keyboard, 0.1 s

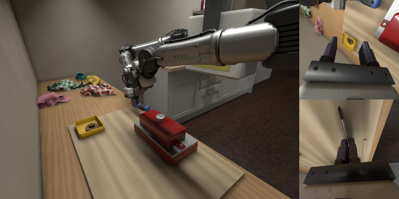R -90 363 774, 9 99 -13, 82 0 57, 5. L -59 192 592, -40 71 59, 41 71 -58, 54. Base. Camera 427, -1 40 92, 100 3 0

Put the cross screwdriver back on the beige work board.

R> d3 f6 w5 i2 j1 x5
